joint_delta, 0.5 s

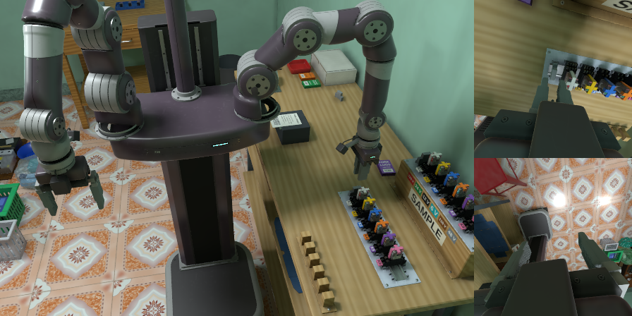R joints 20 -5 30 122 0 34 -20, 305 -278 324, 0 0 -100, 0 -100 0, 94. L joints 81 44 29 103 1 3 10, 114 514 104, 0 2 -100, 100 3 0, 20. Torso joints 842. Base. Camera 985 2 985, -75 10 -65, 16 99 -3

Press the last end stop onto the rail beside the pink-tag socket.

R500500500500501500499500 L618539454417486596735510 B500500500
